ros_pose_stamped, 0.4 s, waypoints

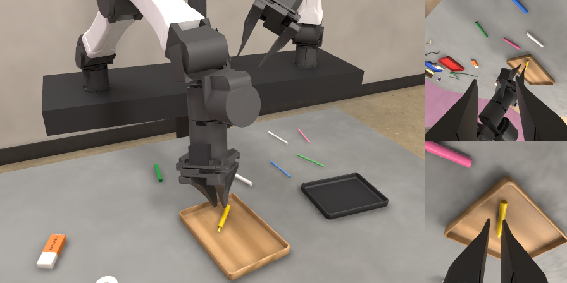R 567 -152 31, 31 -5 -95, 58 80 14, 14. L 364 -16 203, 28 -62 -73, 47 75 -46, 45. Camera 1084 -347 453, -82 29 -49, 33 95 1
right_pose: {position: {x: 0.5671, y: -0.1522, z: 0.0314}, orientation: {x: 0.314, y: 0.936, z: 0.025, w: 0.157}}
right_gripper: {position: 0.0142}
left_pose: {position: {x: 0.3643, y: -0.0163, z: 0.2029}, orientation: {x: 0.188, y: 0.911, z: -0.299, w: 0.213}}
left_gripper: {position: 0.0445}

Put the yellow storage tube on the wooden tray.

right_pose: {position: {x: 0.5544, y: -0.1559, z: 0.0956}, orientation: {x: 0.317, y: 0.933, z: 0.026, w: 0.168}}
right_gripper: {position: 0.0452}
left_pose: {position: {x: 0.3641, y: -0.0162, z: 0.2027}, orientation: {x: 0.188, y: 0.911, z: -0.298, w: 0.213}}
left_gripper: {position: 0.0442}
